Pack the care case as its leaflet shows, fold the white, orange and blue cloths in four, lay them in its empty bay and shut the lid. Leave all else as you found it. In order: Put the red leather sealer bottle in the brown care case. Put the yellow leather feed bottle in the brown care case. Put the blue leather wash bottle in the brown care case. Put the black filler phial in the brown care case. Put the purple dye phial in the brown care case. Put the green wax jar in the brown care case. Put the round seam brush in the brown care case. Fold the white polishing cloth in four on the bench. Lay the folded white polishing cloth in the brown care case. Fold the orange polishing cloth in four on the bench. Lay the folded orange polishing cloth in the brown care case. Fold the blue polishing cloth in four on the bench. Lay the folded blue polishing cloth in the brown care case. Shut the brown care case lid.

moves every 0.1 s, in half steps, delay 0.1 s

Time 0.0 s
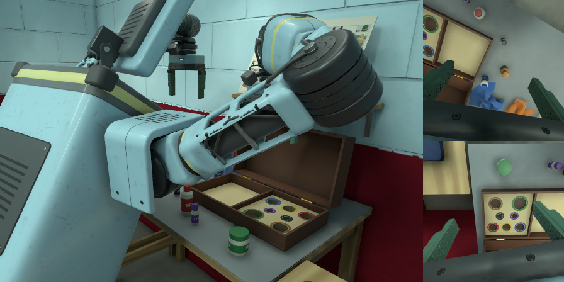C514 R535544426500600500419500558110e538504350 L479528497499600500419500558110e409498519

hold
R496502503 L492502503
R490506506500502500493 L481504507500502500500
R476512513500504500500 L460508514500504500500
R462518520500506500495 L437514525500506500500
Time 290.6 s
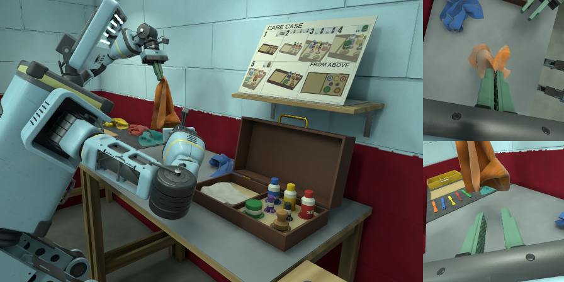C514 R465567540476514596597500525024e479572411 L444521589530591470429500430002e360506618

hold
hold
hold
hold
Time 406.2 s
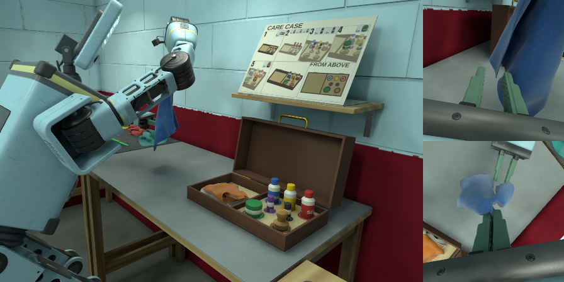C514 R457521574484597519491480597002e473507498 L449571588591514461460500408025e325552630

L525504490
L523506489
L522506491
L522504491
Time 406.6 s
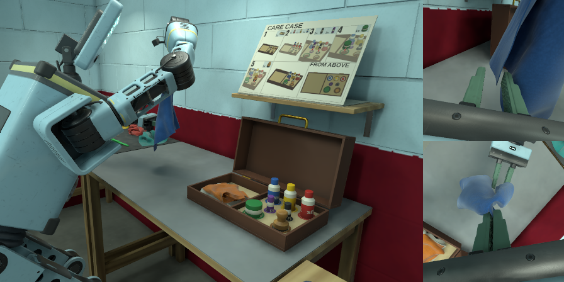C514 R457521574484597519491480597002e473507498 L454572586591514461460500408025e331552630

L517502493
L509502495
L503502499
hold
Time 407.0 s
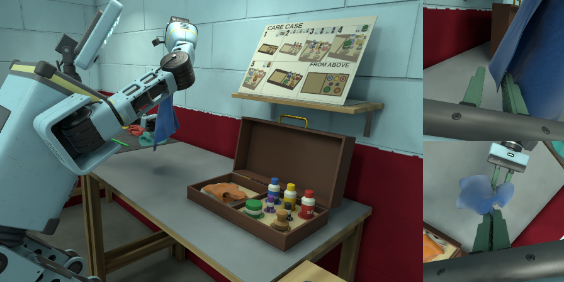C514 R457521574484597519491480597002e473507498 L456572585591514461460500408025e333553630

L500500500
hold
L500500500500502500491
hold
L500500500500500500491
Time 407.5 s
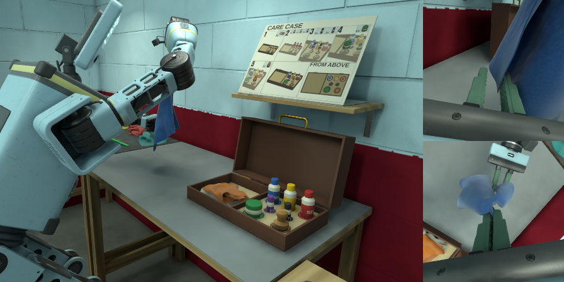C514 R457521574484597519491480597002e473507498 L456573585591514460460500409016e333553630

hold
L500500500500500500495
L500500500
L500500500500500500497
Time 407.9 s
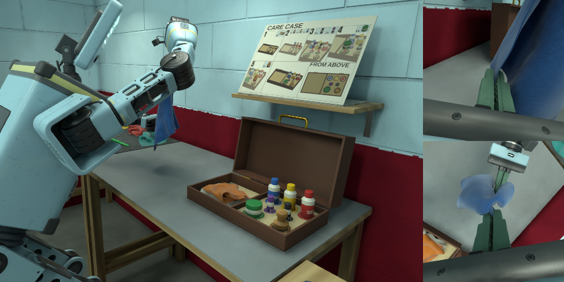C514 R457521574484597519491480597002e473507498 L456573585591514460460500408002e333553630

hold
hold
R499500497500502500500 L497498501500502500500
R499502497500506500500 L492494503501506503500
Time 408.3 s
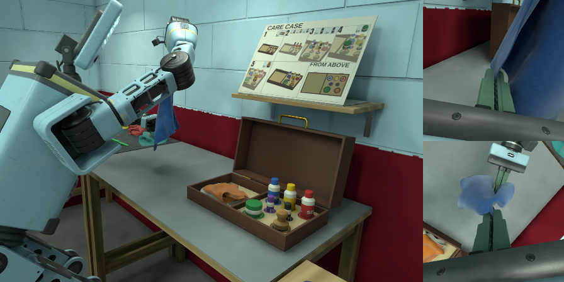C514 R457521574484597519491480598002e473507497 L456572585590514460459500409002e333553630

R500504496497510501500 L483490503504512506500
R499508493496512503500 L476488504506516507500
R497508492498514504500 L474488508506518510500
R497508492498514504500 L472488507506520510500
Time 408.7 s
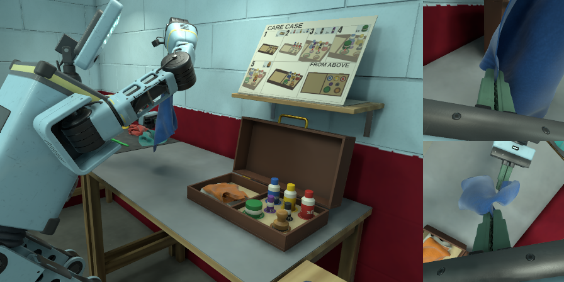C514 R457523573484597519500481598002e474508496 L452570586585520451450501413002e331546630

R498508490496514503500 L471486504506520510500
R499510493496514503500 L471484506506520510500
R499508493498516504500 L473484505506520510500
R499508493498516504500e507496486 L474484503506520510500
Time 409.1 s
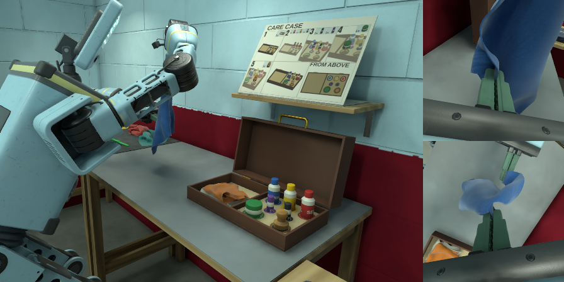C514 R457525571484597519511483598002e476508494 L445567587575528440438500422002e328539630

R498508490496514503500 L475482501509514513500
R497508492496514503500 L477480502515506516500
R497508492498514504500 L477480502516504517500
R498508490498516504500 L478478500516504517500
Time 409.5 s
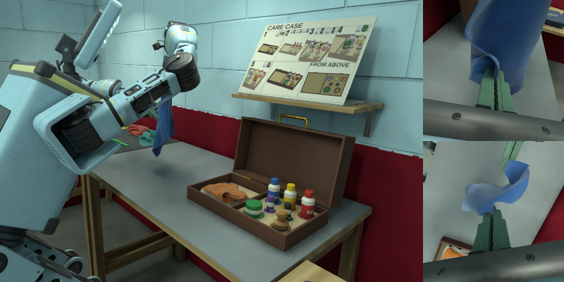C514 R456526570484597519522485596002e477508491 L440563588567541439433500426002e327529628

R498510490496516503500 L478478500516504517500
R498510490497514501500 L478478500516504517500
R496510489497514501500 L478478500516504517500e495460487
R497510488496516503500 L478478500515502516500e498474490
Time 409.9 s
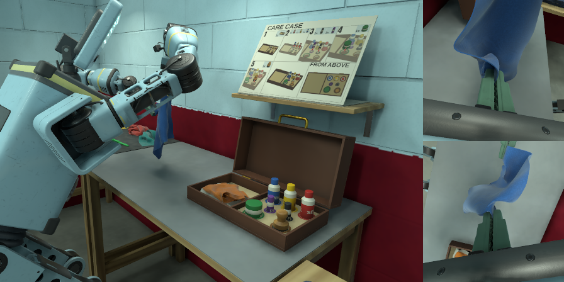C514 R456528567485597518533487594002e479508489 L435558588560556443431501428002e326519625

R497510488496516503500 L478478500515502516500e497480492
R497510488498514504500 L478478500516504517500e499482493
R497508488498514504500 L480478499516504517500e503482493
R499510488496514503500 L480478499516504517500e508482493
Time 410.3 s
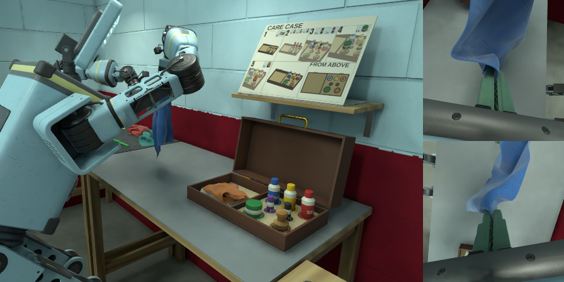C514 R455531565484597518543490590002e481509486 L430553588551570449429500429002e325514623

R499510488496516503500 L482478500515502516500e508484493
R497510488496516503500 L483480499515502514500e510486494
R498510486497514501500 L484480497517502515500e514488493
R498510486497514501500 L486478498516502517500e519488493
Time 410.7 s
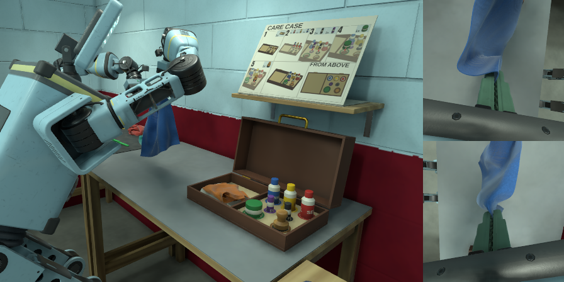C514 R455533562485597518553493585002e482509483 L427549588541581458428501431002e327511622

R496514485496516503500 L486480498516502517500e521488492
R496514485496516503500 L486480498517502515500e521488492
R495514482496514503500 L486480498517502515500e521490492
R494514480496514503500 L486478498515502516500e523490493
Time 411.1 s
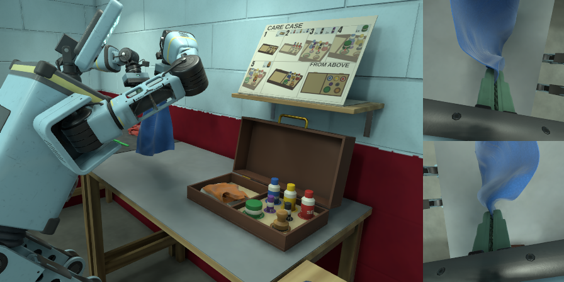C514 R454536558486597517562495578002e484510480 L423544588531590468427501431002e332509620

R495516478496514503500 L484480497516502517500e526490492
R495516478496514503500 L485480499516502517500e526492492
R494518475496514503500 L485480499517500515500e526494492
R493516477496514503500 L486480498515500514500e524492491
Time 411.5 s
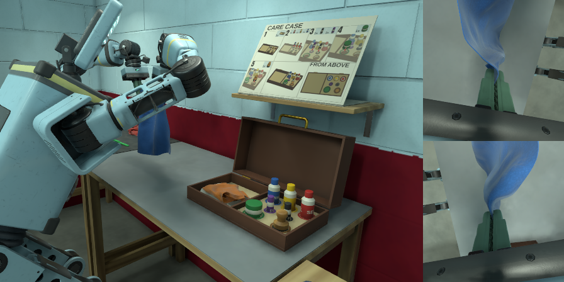C514 R453539553486598516570498571002e485511475 L420540587520596479427500432002e337507619

R495512482497510501500 L490484498511502510500e520492492
R498508490497506501500 L494490499506502507500
R500504496
L500498500502500501500
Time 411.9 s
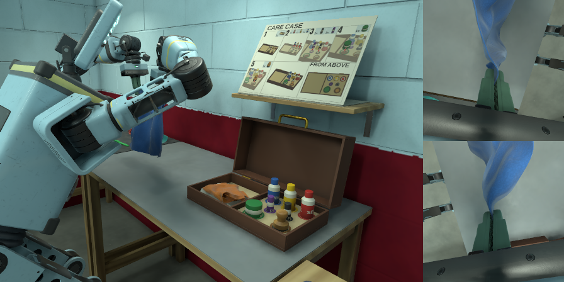C514 R452541551486598515574500567002e486511473 L419537587514598484426500433002e340506618

L500500500
hold
hold
hold
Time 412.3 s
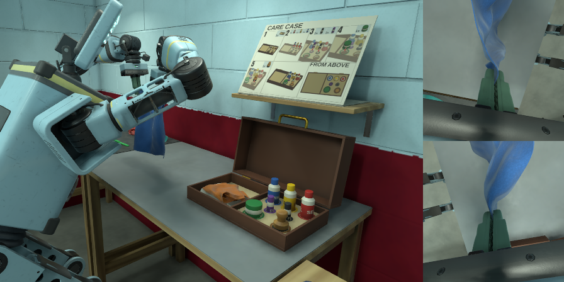C514 R452541551486598515574500567002e486511473 L419537587514598485426500432002e340505617

hold
hold
hold
hold
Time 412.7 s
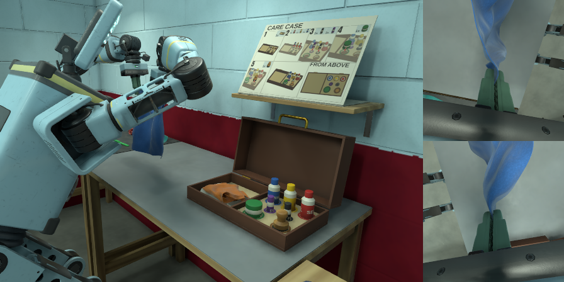C514 R452541551486598515574500567002e486511473 L419537587514598485426500432002e340505617

hold
hold
hold
hold
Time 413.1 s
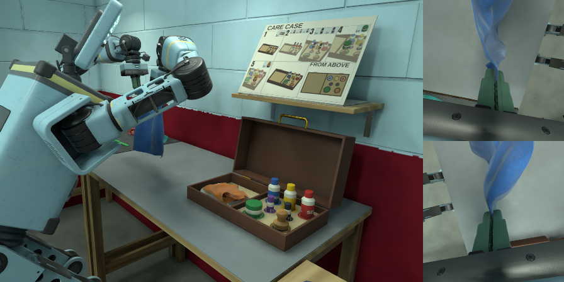C514 R452541551486598515574500567002e486511473 L419537587514598485426500432002e340506617

hold
hold
R499504497 L498504499
R498508495499502497500 L496506498
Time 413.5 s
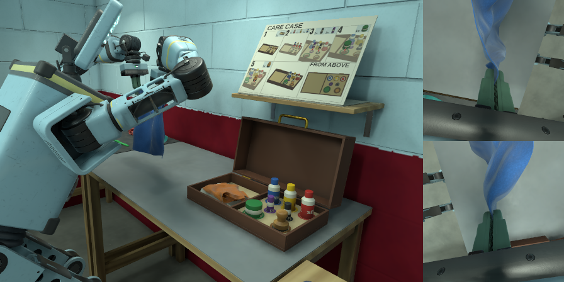C514 R452542550486598515574500568002e486511473 L418537587514598485426500432002e340506617

R496516489 L492512494501500503500
R494524484498500499500 L488518492503500504500e499510506
R496530480496500498500 L486520491e499518511
R496530480 L486520491504502502500e499518511
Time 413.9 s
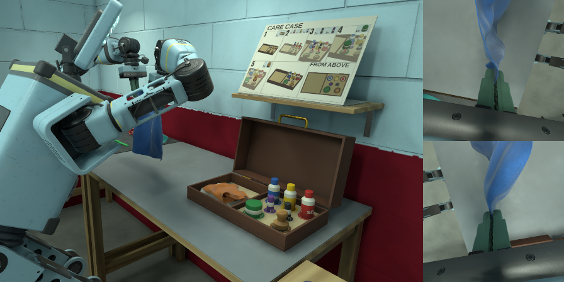C514 R451546547487598514574500567002e487513471 L416541585513598486426500432002e339508619

R493530481497500496500 L485520490503500504500
R494530480495500496500 L485520489503500504500
R496528480 L486520491503500504500
R497528483496500498500 L488520492
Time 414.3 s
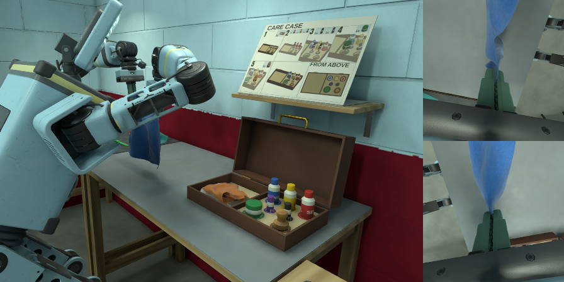C514 R450553543490599512574500567002e489515468 L413545583510599489426500432002e339509620

R497522488 L492514494502500501500
R497512492 L493508497
R497504496 L496502498
hold
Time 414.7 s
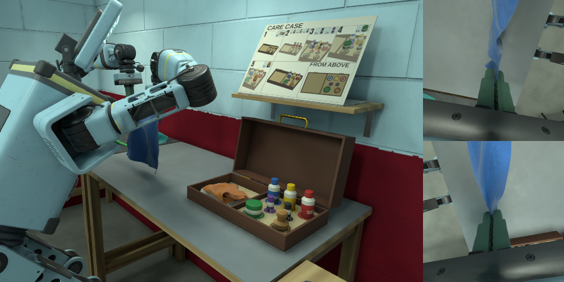C514 R449556541490599511574500567002e490516467 L412547583510599489426500432002e338510620

hold
hold
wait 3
R502506501 L500506500
R504512502 L501512503
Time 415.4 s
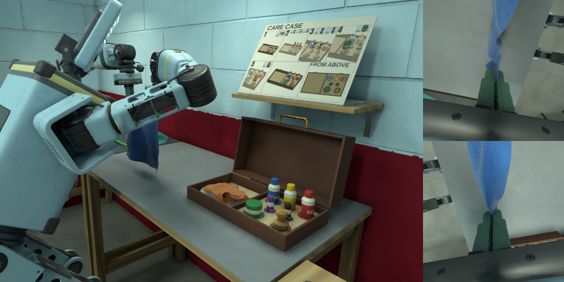C514 R449556541490599511574500567002e490516468 L412547582510599489426500432002e338510620

R507524503 L504524506
R511534505 L506532510
R514536509 L512536512
R517532515e503510504 L516534517
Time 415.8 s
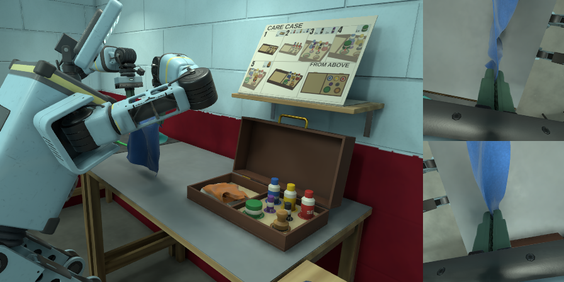C514 R451562542490599511574500567002e491520468 L413553584510599489426500432002e338513622

R522528519 L521528521502500501500
R525522523 L525524523
R528518525 L528518525e516506499
R530516525 L529516527e516506499
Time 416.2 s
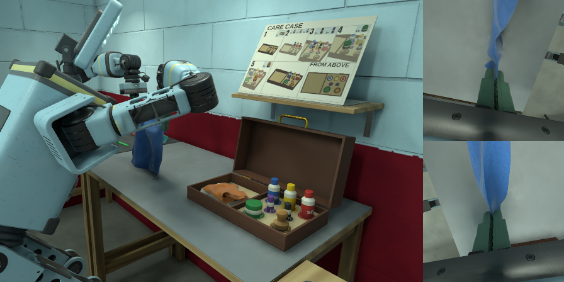C514 R456567546490599511574500568002e491522470 L417559588509599490426500432002e342516622

R532514526501502498500 L531512528e516506499
R531514528 L531514528
R529514527 L530516525
R529516527500500500500 L530518525
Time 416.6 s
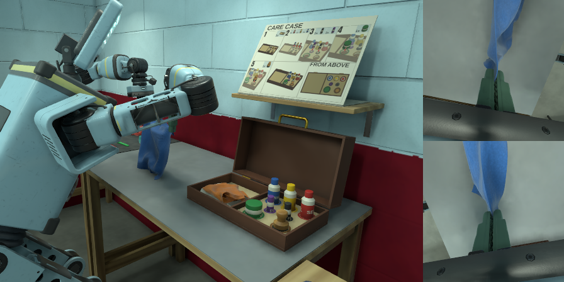C514 R462570552491599511574500567002e491524473 L424562594509599490426500432002e346518622

R528520525 L528518525
R526522524 L526522525
R525524523 L525526523
R525526523 L523526522
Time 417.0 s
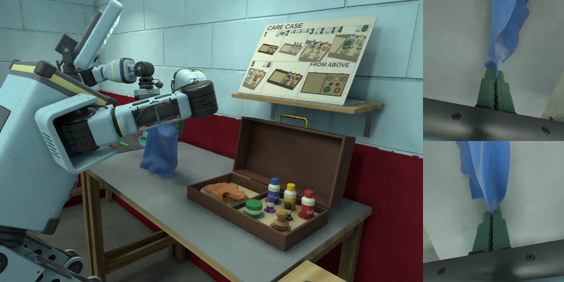C514 R468575558491599511574500567002e491527477 L430566600509599490426500432002e350521622

R524528520 L523528522
R524530520 L525528521
R523528522 L524528520
R522526519 L522526519
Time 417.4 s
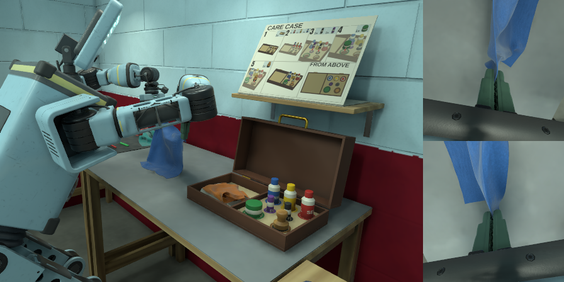C514 R473581562491599511574500567002e491531480 L435572604509599490426500432002e354525622

R517518515 L515518516
R509512509 L509510509
L505504503
hold
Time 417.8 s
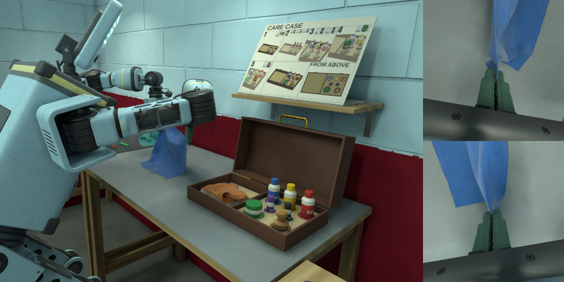C514 R476585565491599511574500567002e491533482 L438576607510599490426500432002e356526622

L500500500
hold
hold
hold
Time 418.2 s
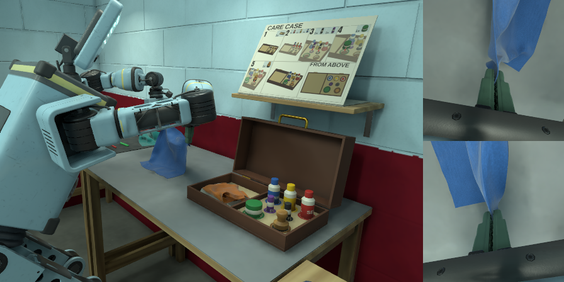C514 R476585565491599511574500567002e491533482 L438576607510599490426500432002e356526622

hold
R502500501
hold
hold
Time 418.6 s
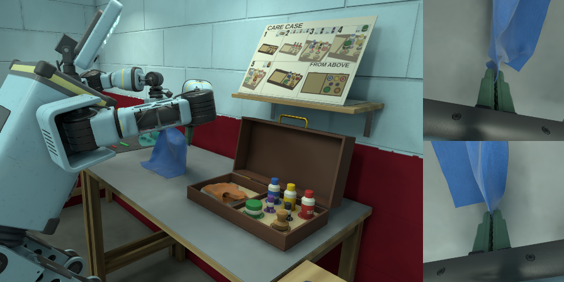C514 R477585565491599511574500567002e491533482 L438576607510599490426500432002e356526622

hold
R501502503 L503502504
R506504505 L506504507
R513508510e497496507 L514510513
R519512516 L520514518
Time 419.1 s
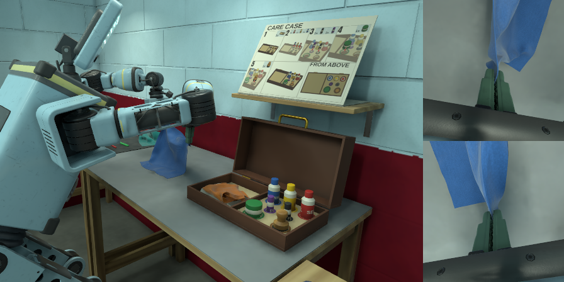C514 R477585566491599511574500567002e490533483 L439577608510599490426500432002e357527621

R522514519 L524516520
R522516519 L525516521
R522516519 L525514523
R522516519 L525514523
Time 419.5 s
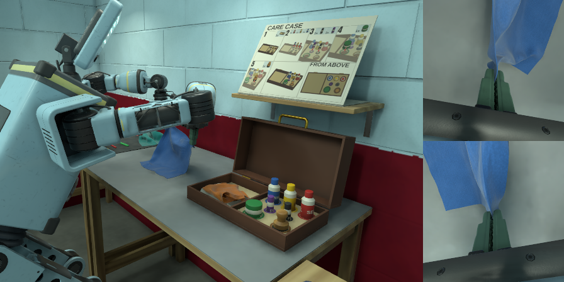C514 R482588570491599511574500567002e489535487 L444580613510599490426500432002e362530620

R522514519 L525514523
R522514519 L525516523
R522516519 L525516523
R522516519 L525514523
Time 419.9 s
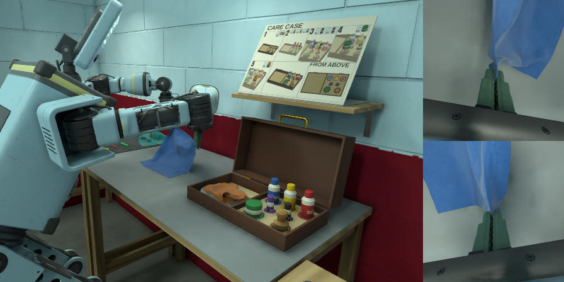C514 R486592574491599510574500567002e488537491 L449583618510599490426500432002e368532617

R522514519 L525512523
R520512518 L522514519
R515510514 L517510515
R509506509 L511504510
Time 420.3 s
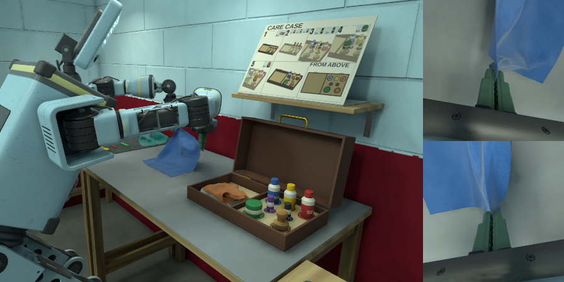C514 R491595578491599510574500567002e486539496 L454586622510599490426500432002e373535614

L505502504
hold
hold
hold
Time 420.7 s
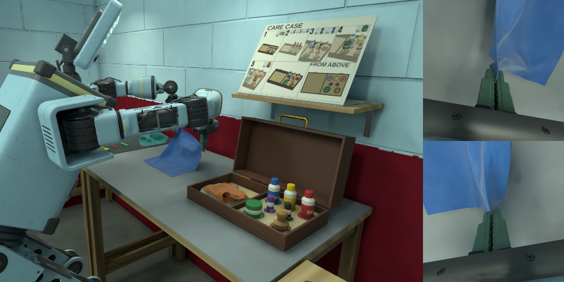C514 R492595579491599511574500567002e486539496 L455586623510599490426500432002e374535614

hold
R496502498501502498500 L496502498500502500500
R493504497504502497500 L493506497501504498500
R486510493504504495500 L486512493504504495500e471494519
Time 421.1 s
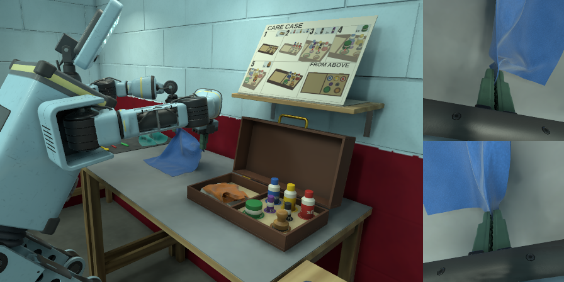C514 R491595579492599511574499567002e486539495 L455587623510599490426501433002e373535615

R477514491508508493500 L479516488508506493500e459494525
R476516491509508491500 L475516488509506491500e451496528
R477516489509506491500 L473520487507506490500e454500527
R477514491510504489500 L476520486507504490500
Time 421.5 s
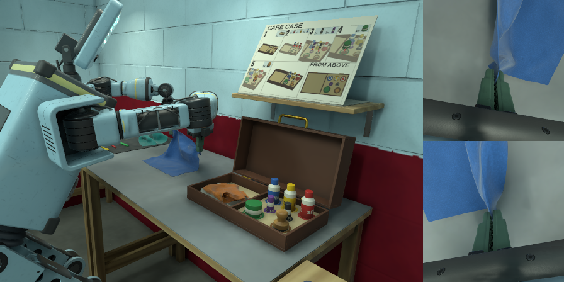C514 R487598577498599517577491563002e489539489 L450590621515599495424508436002e363534620

R480516491508502488500 L476524484507504490500
R483518490508500488500 L476524484507502490500
R482518491510500487500 L477524487507500490500
R482518491510500487500 L478524485507500490500
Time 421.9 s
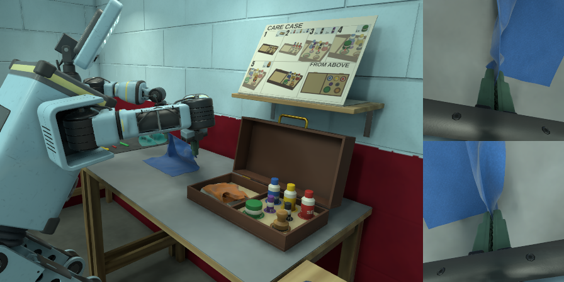C514 R483602575507597524576479561002e491539485 L445595617522597500423518438002e355535624

R483516490510500487500 L476524484507500490500
R483516490510500487500 L476524484509500491500
R483516490508502488500 L478522485509500491500
R484516488508502488500 L477522487509500491500
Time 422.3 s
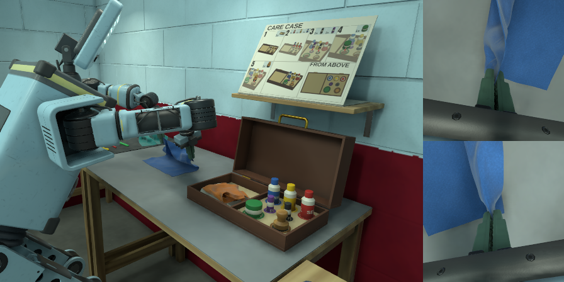C514 R479605572516594531574468559002e492539482 L440601614529595506425527439002e348536626

R483514490510500487500 L476522486507500490500
R483514490510500487500e501498494 L476522484508500488500
R484514488509500486500 L477520483510500489500
R484514488509500486500 L477520483510500489500
